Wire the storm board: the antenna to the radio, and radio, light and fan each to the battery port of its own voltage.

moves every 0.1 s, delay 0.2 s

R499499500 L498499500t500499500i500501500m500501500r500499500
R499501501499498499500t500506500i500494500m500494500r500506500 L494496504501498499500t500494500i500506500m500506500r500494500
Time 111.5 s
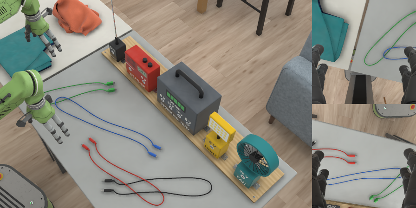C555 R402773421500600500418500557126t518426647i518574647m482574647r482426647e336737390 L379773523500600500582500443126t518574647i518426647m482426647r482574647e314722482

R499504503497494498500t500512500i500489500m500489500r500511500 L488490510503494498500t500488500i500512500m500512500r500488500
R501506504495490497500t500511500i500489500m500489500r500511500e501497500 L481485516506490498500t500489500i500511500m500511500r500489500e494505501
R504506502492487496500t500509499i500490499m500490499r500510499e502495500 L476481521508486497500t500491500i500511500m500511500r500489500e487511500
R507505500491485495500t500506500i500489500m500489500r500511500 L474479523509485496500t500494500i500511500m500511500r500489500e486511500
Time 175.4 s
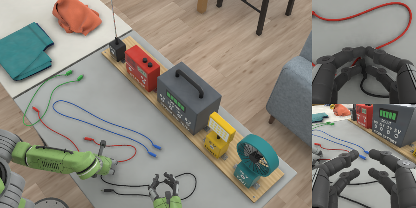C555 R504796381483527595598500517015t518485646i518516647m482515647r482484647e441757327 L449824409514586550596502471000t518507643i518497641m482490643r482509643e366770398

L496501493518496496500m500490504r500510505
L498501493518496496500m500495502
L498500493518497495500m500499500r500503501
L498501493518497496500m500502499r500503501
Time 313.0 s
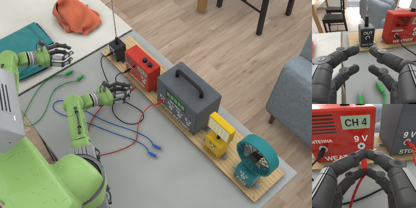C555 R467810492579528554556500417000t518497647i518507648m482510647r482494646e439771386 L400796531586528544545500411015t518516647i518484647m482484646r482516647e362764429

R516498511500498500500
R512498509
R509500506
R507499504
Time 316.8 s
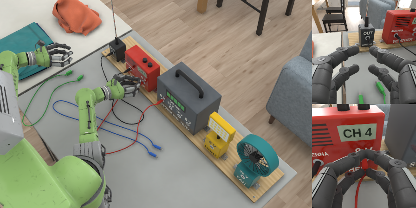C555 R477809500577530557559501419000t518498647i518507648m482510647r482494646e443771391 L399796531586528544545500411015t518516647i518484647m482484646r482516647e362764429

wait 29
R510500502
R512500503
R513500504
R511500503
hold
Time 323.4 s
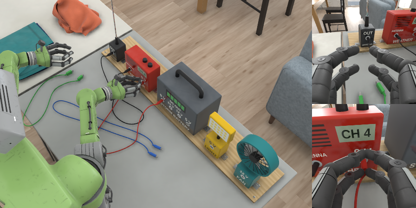C555 R478809500577529557559501420000t518498647i518507648m482509647r482493646e443772390 L400796531586528544545500411015t518516647i518484647m482484646r482516647e362764429

R502500497
hold
hold
hold
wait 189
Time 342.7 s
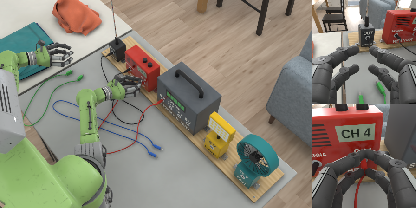C555 R478809500577529557559501420000t518498647i518507648m482509647r482493646e443772390 L400796531586528544545500411015t518516647i518484647m482484646r482516647e362764429

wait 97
R500499498500500500500
hold
R501499498
hold
Rt500530479i500457466m500458469r500541469
Rt500522485i500465475m500466478r500533478
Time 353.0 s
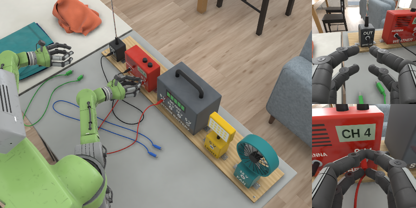C555 R477809500577529557560501420000t518498647i518507648m482509647r482493646e443772390 L400796531586528544545500411015t518516647i518484647m482484646r482516647e362764429

Rt500504494i500487490m500486492r500512492
Rt500489499i500506498m500503499r500494499
Rt500488501i500509500m500507500r500491501
Rm500507500r500491501
Rt500496501
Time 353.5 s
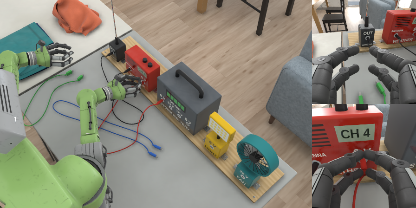C555 R478809499577529557559501420005t518489646i518510646m482512646r482488646e443772390 L400796531586528544545500411015t518516647i518484647m482484646r482516647e362764429

Rm500501500r500499500
R500499499
Ri500501500
hold
hold
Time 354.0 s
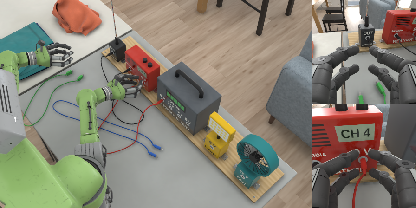C555 R478809499577529557559501420014t518485647i518515647m482516646r482484647e443772390 L400796531586528544545500411015t518516647i518484647m482484646r482516647e362764429

R491498490500501500500e497506493 L499494499
R482495481e494510483 L497489499
R475486475e493505478 L495483499e499501500
R473475474500499500500e494499477 L494480499e498505500
R480470480500494500500 L495482498e498506500
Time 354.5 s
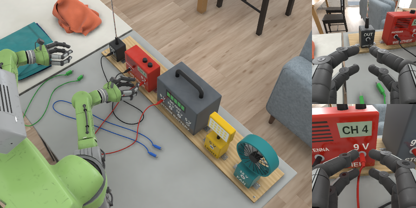C555 R471807493577529556559501419015t518485647i518516647m482516646r482484647e441774384 L398792531586528544545500411015t518516647i518484647m482484646r482516647e362764429

R488471487501489499500 L496484499e499505501
R491485489501486499500 L498488500e499504501
R490502489501486499500 L499492500e499503502
R492509492501489499500 L499495499e499501501
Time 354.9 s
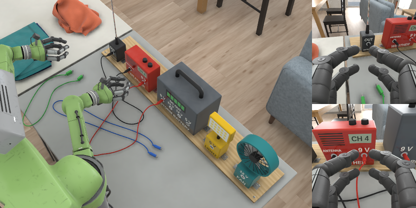C555 R463796487568529567570501429015t518485647i518516647m482516646r482484647e443774370 L396786531586528544545500411015t518516647i518484647m482484646r482516647e361766429

R495510495501493499500 Le500500500
R498506497
R500503498500499500500
hold
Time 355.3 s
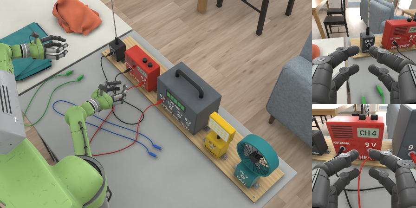C555 R461800485560527575578501437015t518485647i518516647m482516646r482484647e445777364 L396785531586528544545500411015t518516647i518484647m482484646r482516647e361766429

hold
hold
hold
B500503500
B500510501
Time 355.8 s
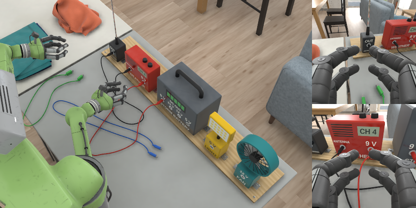C555 R461800485560528575578501438015t518485647i518516647m482516646r482484647e445777364 L396785531586528544545500411015t518516647i518484647m482484646r482516647e361766429

B499521501
B499531502
R496499501 B499541502
B499548503
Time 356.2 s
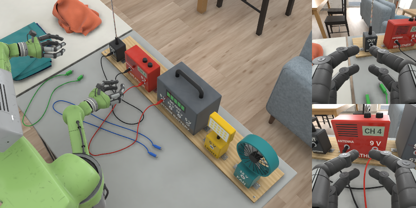C555 R454800489559528575578501438015t518485647i518516647m482516646r482484647e438777368 L390784535585528544546500411015t518516647i518484647m482484646r482516647e354766433

B498553503
B498556503
L500499498 B498556503
B498554503
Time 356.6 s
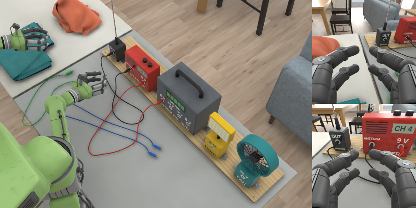C555 R433800501559528576579501439015t518485647i518516647m482516646r482484647e419777380 L368785547585528545547500411015t518516647i518484647m482484646r482516647e334766444

B498551503
B499546503
B499538503
B499528502
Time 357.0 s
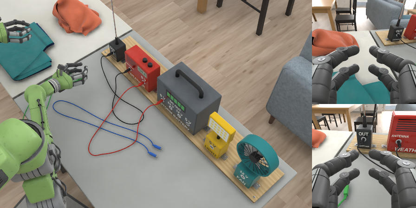C555 R412800513558528576579500439015t518485647i518516647m482516646r482484647e399777392 L346785559585528545547500412015t518516647i518484647m482484646r482516647e314766455

B500517501
hold
hold
hold
